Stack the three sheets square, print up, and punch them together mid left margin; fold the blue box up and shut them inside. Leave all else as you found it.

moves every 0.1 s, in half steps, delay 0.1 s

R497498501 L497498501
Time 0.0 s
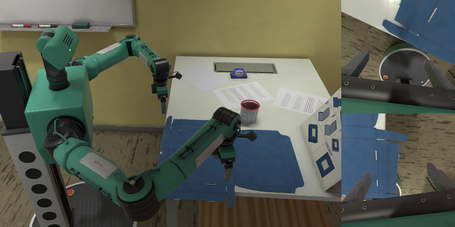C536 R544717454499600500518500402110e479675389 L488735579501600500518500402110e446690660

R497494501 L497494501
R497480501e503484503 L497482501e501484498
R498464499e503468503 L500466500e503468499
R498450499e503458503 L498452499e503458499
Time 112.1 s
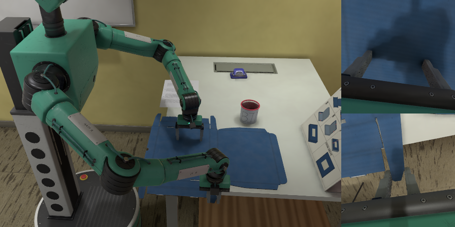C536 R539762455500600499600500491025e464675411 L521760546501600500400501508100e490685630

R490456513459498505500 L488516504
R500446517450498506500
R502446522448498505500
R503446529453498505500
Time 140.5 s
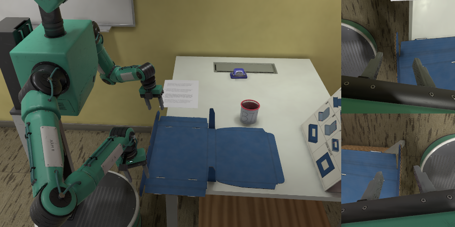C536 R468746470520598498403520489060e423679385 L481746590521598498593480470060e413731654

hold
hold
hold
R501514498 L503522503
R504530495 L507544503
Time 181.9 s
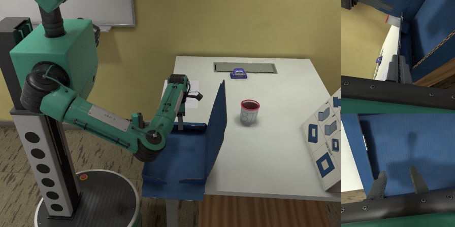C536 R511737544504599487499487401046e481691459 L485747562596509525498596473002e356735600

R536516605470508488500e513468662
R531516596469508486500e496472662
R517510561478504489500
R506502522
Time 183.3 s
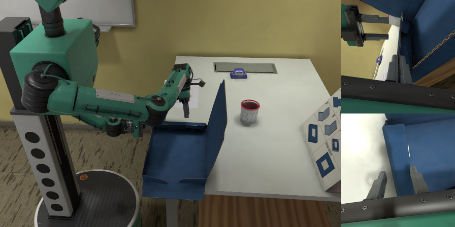C536 R518740566511593465491466406046e484682497 L485747562596509525498596473002e356735600

R499528502496500500500
R499536504496500500500
R499534504496500500500
R498532499
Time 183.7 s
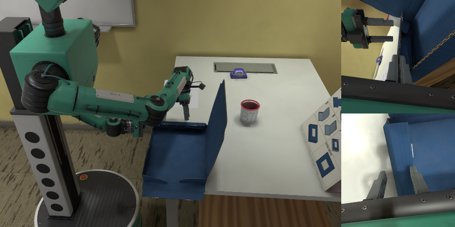C536 R518745567510592463491464407046e482684499 L485747562596509525498596473002e356735600

R499524497
R497514497
hold
hold
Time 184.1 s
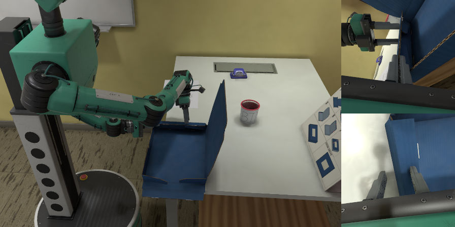C536 R518750567510592461491462408047e481686501 L485747562596509525498596474002e356735600

L498496499
L500494500500500500511
R499508497 L500492500
R499506497 L499492497
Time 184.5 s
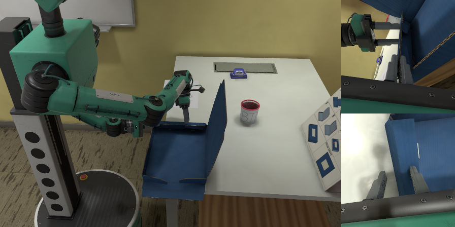C536 R518750567510591461492461408047e481686501 L485746562596508525499596474012e356735600

hold
L497498497
L483498493
L468496489
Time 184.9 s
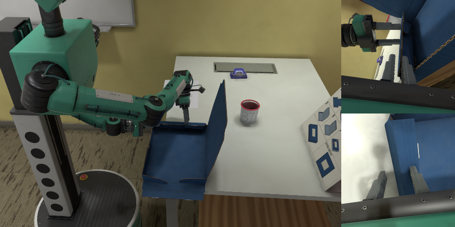C536 R518750567510591461492461408047e481686501 L485745562596509525498597474013e356735600

L459496488
L461494489
L461494491
L463494490
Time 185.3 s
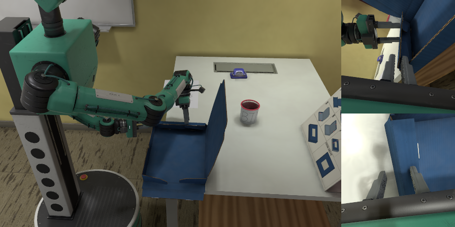C536 R518750567510591461491461408047e481686501 L477745560596509525498596474013e352733601

L477498493
hold
hold
L498498499
R499508497503500499491 L498498499
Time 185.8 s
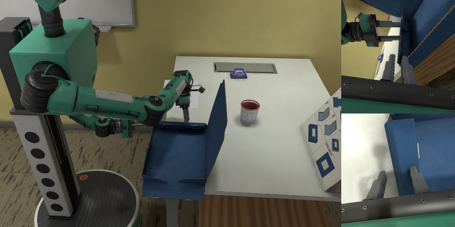C536 R518750567510591461491461408047e481686501 L473745559596509525498596474013e349731602

R498512488496500500500
R497516480491500501484
R497520481498500499500
R497522486513500499495
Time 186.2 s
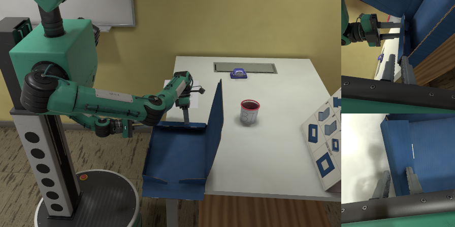C536 R518750564510589456492457410032e481686502 L473744559596509525498596474013e349731602

R498520488529500498500
R498520488536500497500e507522417
R499520487536500495500
R497514490532500495500
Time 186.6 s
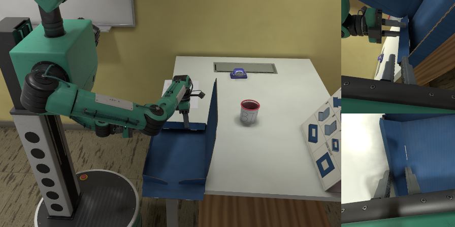C536 R518753563511596473491474404028e482689491 L473745559596509525498596474013e349731602

R497512492520500497500
hold
hold
hold
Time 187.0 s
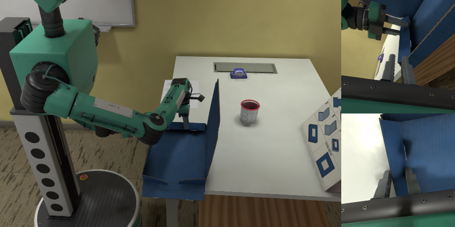C536 R518754562513598485491486401028e482692482 L473744559596509525498596474013e349731602

hold
hold
R498514495508500501500 L514498501510504508487
R498520495515500500494 L531498504519510516500
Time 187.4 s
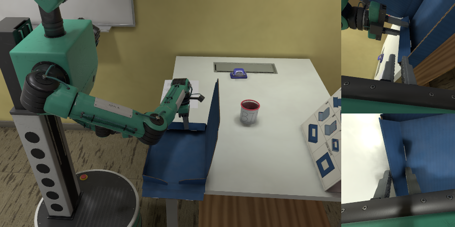C536 R518754562513598486491487401028e482692482 L473745559596509525497597474013e349731602

R498528495520500497500 L539498505525512519500
R499532497520500497500 L538498507524510520500
R499530497513500499500 L538498507524510520500
R500516500506500500490 L536498506522512520500
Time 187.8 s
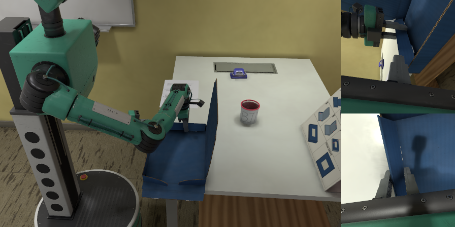C536 R518758562514599499491501400024e480696475 L482744560596519521482598492000e349732597

R498508499502500501476 L536498508522512520500
L536498508523512518500
L536498506525512519500
L533498504523510518500
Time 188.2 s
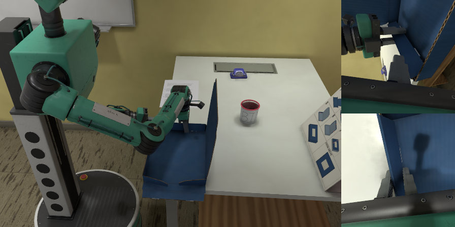C536 R518759563514599500491501400019e479697474 L490744562594529517469595511000e354734593

L518498503515506512500
R498500499
hold
L498498499
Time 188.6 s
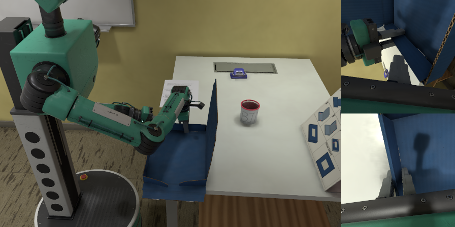C536 R518759562514599500491501400015e479697474 L493744562593534516463591520000e360737594

hold
hold
hold
hold
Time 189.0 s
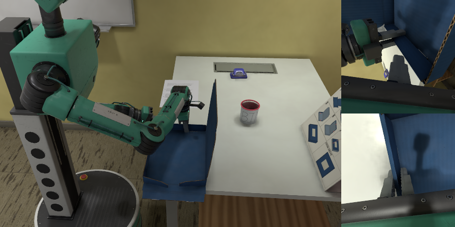C536 R518759562514599500491501400011e479697474 L493744562593534516463591520000e360737594

hold
hold
hold
hold
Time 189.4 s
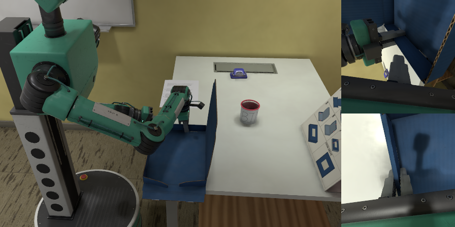C536 R518759562514599500491501400009e479697474 L493744562593534516463591520000e360737594

hold
hold
hold
hold
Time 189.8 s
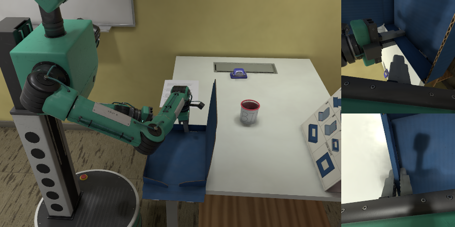C536 R518759562514599500491501400008e479697474 L493744562593534516463591520000e360737594

hold
hold
hold
L498508499
L499518502
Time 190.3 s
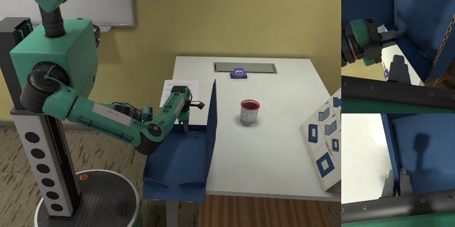C536 R518759562514599500491501400008e479697474 L493744562593534516463591520000e360737594

L497524501
L497522501
L496514499
hold
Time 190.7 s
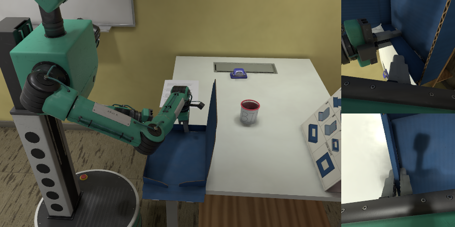C536 R518759562514599500491501400008e479697474 L493747563593533516464591520000e359737594

hold
hold
hold
L497514497
L498522495
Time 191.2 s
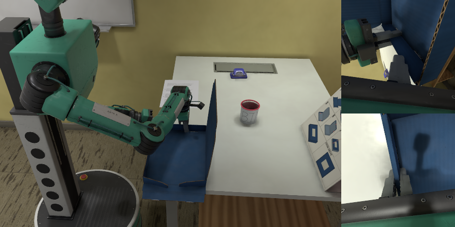C536 R518759562514599500491501400008e479697474 L493747563593532516465591520000e359737594

L497532492
L497532492
L497532492497502507500
hold
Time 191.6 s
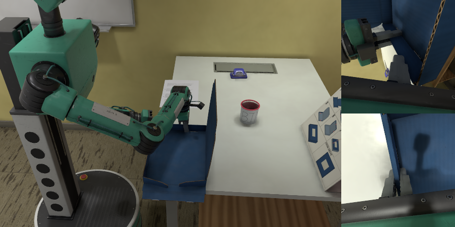C536 R518759562514599500491501400008e479697474 L493748563594530517467592521000e359737594

hold
R497498501501500498509
hold
R499498502502500501509
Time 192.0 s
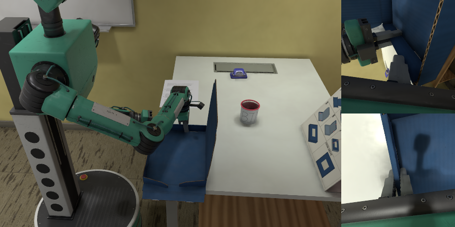C536 R518759562515599500491501400009e479697474 L493748562594530517467592521000e359737594

hold
hold
hold
hold
hold
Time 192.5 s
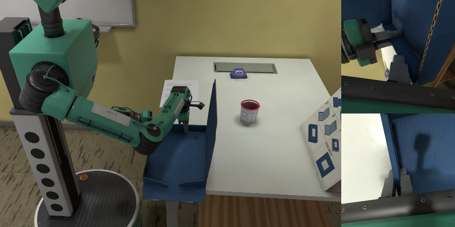C536 R518759562514599501491502400009e479698474 L493748562594530517467592521000e359737594

hold
hold
hold
R500498500500500500511
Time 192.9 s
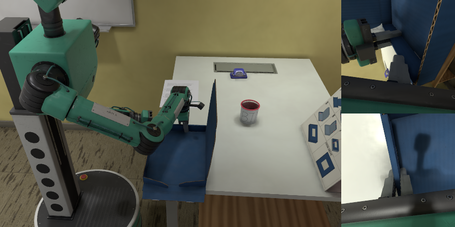C536 R518759562514599501491502400009e479698474 L493748562594530517467592521000e359737594

hold
hold
hold
hold
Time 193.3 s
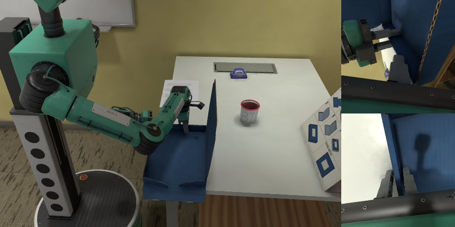C536 R518759563514599501491502400020e479698474 L493748562594530517467592521000e359737594

hold
R498492499498500499514 L497510497
R498482499 L497480501
R498480499497500501500 L499466504
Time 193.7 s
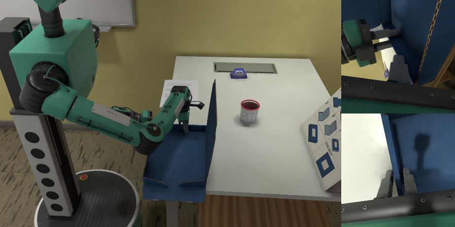C536 R518759562514599500491501400024e479697474 L493748562594531517466592521000e359737594

L499472502
R497494501498500499500
hold
hold
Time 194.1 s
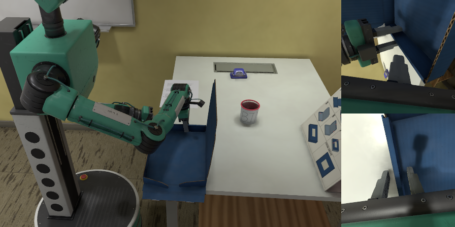C536 R518756562514599499491500400034e480696475 L494744563593534516463591520000e360737594

hold
R498500499
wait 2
R498456499e510478496
R496416494504502500500e516466481
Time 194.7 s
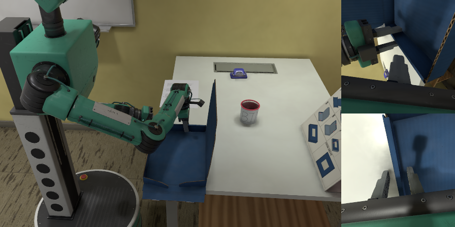C536 R518756562514599498491500400034e480696475 L494744563593534516463591520000e360737594

R482414469526512506500e499490422
R465444437548520510500
R450460414558524510500
R440464407559526508500 L497498497
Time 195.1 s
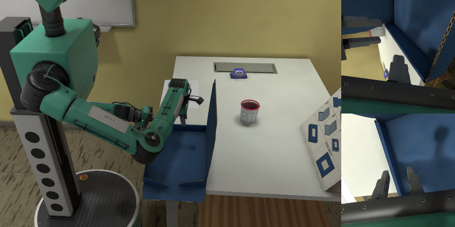C536 R513741554510598520481521404034e479695460 L494744563593534516463591520000e360737594

R431472408556524505500
R426478410553524502500 L497494501
R423486411548522498500e357526355 L499474502
R421492411543522494500e347508364 L501454498496502499540
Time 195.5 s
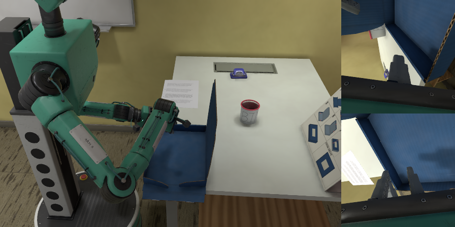C536 R499735535514583554465555424034e457706426 L493743563593534516463591520000e360737594

R421498411540522490500 L503454482480518496540
R420502410537524487500 L504462463462534493540
R421508411534524485500 L506468453453544494540
R425512412530524484500 L507470451453544494535
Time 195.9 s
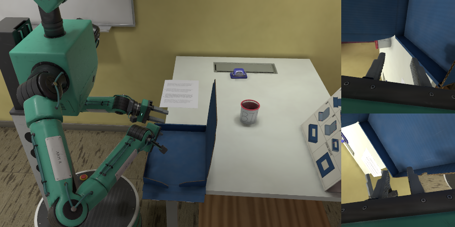C536 R484734516531563571459576450034e424704400 L494734557594532494468594509061e362738601

R438514424524522484500 L507474455460538497500
R450514437517520483500e400442460 L505480461468532498500
R457514446514518486500e413458476 L505482465472530500500
R461514452513516488500e409476492 L507482462471532502500
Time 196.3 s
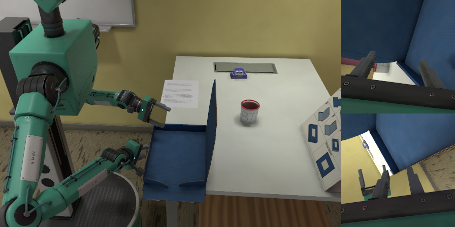C536 R472737500549547573462587469034e396692386 L495730548589525462470595491085e374740621

R466516456511516487500 L506482457473534502500
R472516457508516486500 L505482455473534502500
R475520455509518484500 L507484451474534505500
R476522452509522484500 L508484447477536508500
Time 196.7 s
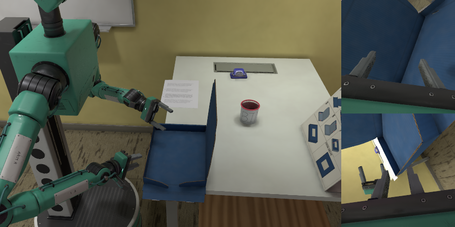C536 R466741490561536570467592480034e376689386 L497726538577517438465592481085e390739636

R476526447507524483500 L507484445481536510500
R480532436507532477500 L509486435484540513500e645466542
R486544421510542470500 L511490414488548519500e671456525
R494554412509550467500 L514496400498548527500e688446497
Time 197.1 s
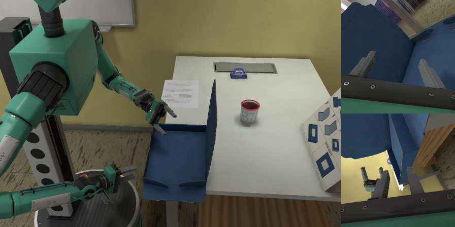C536 R462747477579522558479597492034e353693396 L499723525555513418451585480085e416735646

R511558414507554466500 L514504394513544533500e689438468
R517550431506548470500 L513512391526540538500e677436439
R511528466502528484500 L511520392538532539500e654444406
R504508491 L505526396547522538500e626452382
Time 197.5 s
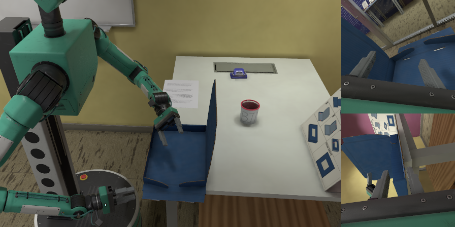C536 R464758461596501528499600500034e334709423 L503726503524532408429570505085e453724640

L501530401554512539500
L498530409554502537500
L497532415555492535500
L495532421553484534500
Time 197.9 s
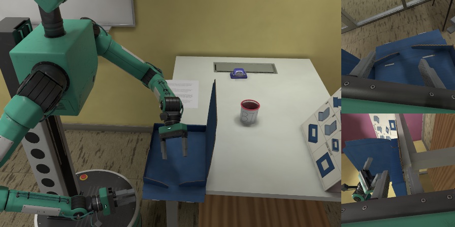C536 R464758460596500527499600500034e333711427 L504733482505567426414540531085e475714614

L492530424552476531500
L490528427549468528500
L488528428546462525500
L487522441536462518500
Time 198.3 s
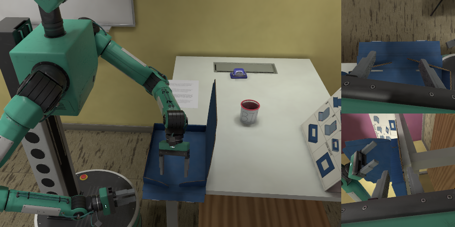C536 R464758460596501527499600500034e333711427 L503740466498589455403509521085e482705583

L491508468518478509500
L496500494506492502500
hold
hold
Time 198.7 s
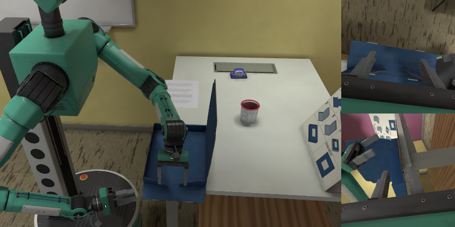C536 R464758460596501527499600500034e333711427 L502742460497594466400500508085e480701567

L499498502
R500500500501500498496 L499500502
R513504499 L499514502
R529508497 L499534502
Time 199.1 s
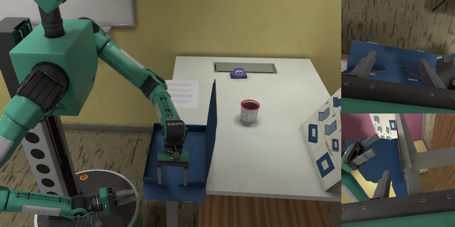C536 R464759460596500527500600500030e333711427 L502743460497594466400500508085e480701567

R539508494 L498546499
R542506493 L497546501
R543502495 L499538513
R542498497 L500530526
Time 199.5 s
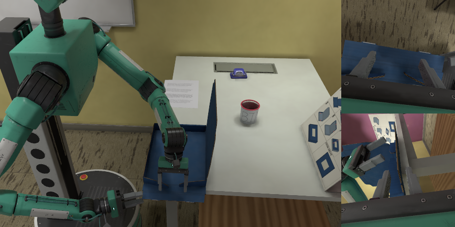C536 R473760459596500527500600501030e339715426 L502752460497594466400500508085e478704567

R528498500 L502516539
R511498500500500500470 L503506546
R499500502 L503500551
R497500501 L503500551
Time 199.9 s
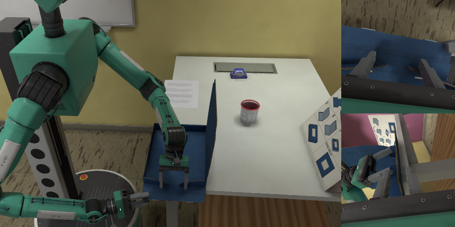C536 R478760458596500527500600501020e344718425 L503756468498594466400500508085e478707574

R499502502 L503502551
L504504549e508504546
L502516538
L501530524
